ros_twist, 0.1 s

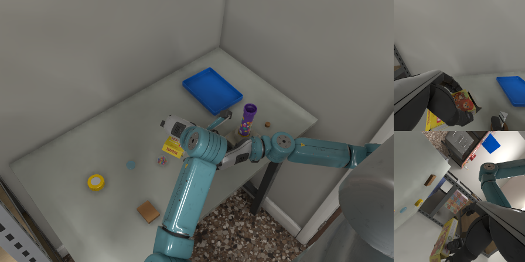R 514 -43 172, 94 34 0, -34 93 14, 96, tips 15 -25 116, 21 119 116, 4 120 116. L 569 -47 180, 22 -51 -83, -93 -35 -3, 51, tips 15 -14 124, 21 -79 125, 4 -80 125. Base. Camera 144 357 940, 42 -44 -79, -67 -74 6

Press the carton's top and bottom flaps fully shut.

right_twist: {linear: {x: 0.079, y: 0.028, z: 0.001}, angular: {x: 0.02, y: -0.05, z: 0.01}}
right_gripper: {position: 0.096}
right_thumb: {thumb_x: -0.001, thumb_y: 0.067, thumb_z: 0.032}
right_index: {index_x: 0.000, index_y: -0.068, index_z: 0.031}
right_middle: {middle_x: 0.000, middle_y: -0.036, middle_z: 0.010}
left_twist: {linear: {x: 0.000, y: 0.000, z: 0.000}, angular: {x: 0.00, y: 0.00, z: 0.00}}
left_gripper: {position: 0.037}
left_thumb: {thumb_x: 0.000, thumb_y: 0.000, thumb_z: 0.000}
left_index: {index_x: 0.000, index_y: 0.000, index_z: 0.000}
left_middle: {middle_x: 0.000, middle_y: 0.000, middle_z: 0.000}
cmd_vel: {linear: {x: 0.000, y: 0.000}, angular: {z: 0.00}}
